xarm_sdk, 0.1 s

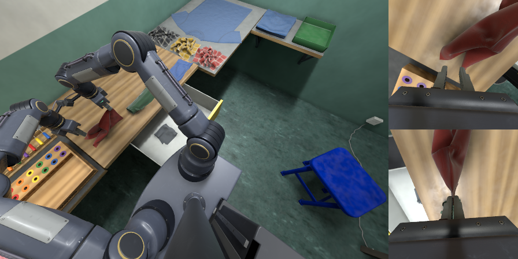R 595 -109 946, 0 -5 -100, 100 -6 1, 2. L 629 76 907, 0 0 -100, -88 -48 0, 26. Base. Head -55 66. Camera 9 -49 1533, 23 -33 -91, -82 -57 0
right.set_servo_cartesian([594.6, -108.9, 945.5, 179.7, 2.7, 86.8])
right.set_gripper_position(18)
left.set_servo_cartesian([628.6, 75.6, 906.8, 179.8, -0.1, -61.5])
left.set_gripper_position(201)
base.move(0.0, 0.0, 0.0)
head.move(-55.0, 66.0)

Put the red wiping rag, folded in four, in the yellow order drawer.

right.set_servo_cartesian([594.5, -108.8, 945.7, 179.7, 2.7, 86.8])
right.set_gripper_position(0)
left.set_servo_cartesian([635.0, 77.8, 900.6, 179.8, 0.0, -52.4])
head.move(-54.8, 66.0)
